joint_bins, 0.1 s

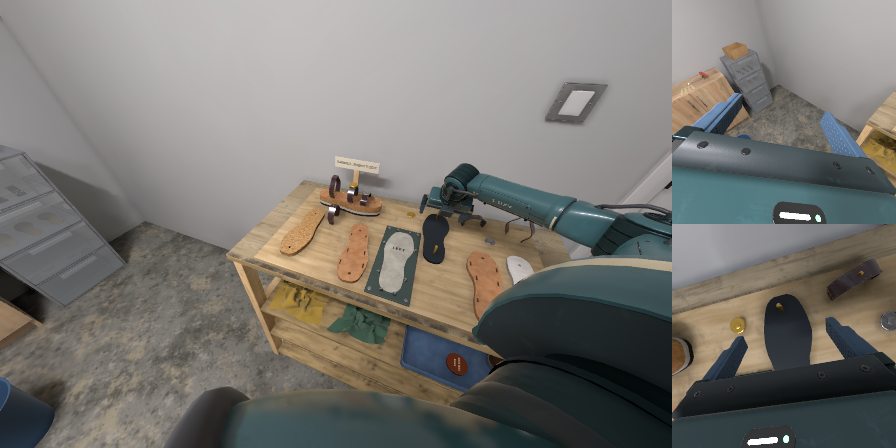R joints 36 75 -43 84 -127 65 60, 485 -601 877, 34 -37 -86, -75 -67 -1, 110. L joints 60 122 -37 137 69 -38 -149, 400 417 1234, 95 11 -29, -1 -92 -39, 110. Torso joints 387. Base. Head -26 40. Camera 106 -37 1324, 69 -33 -64, -43 -90 0

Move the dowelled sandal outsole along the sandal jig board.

126 128 127 128 127 125 128 232 128 128 128 128 128 128 128 255 128 128 128 128 128 128
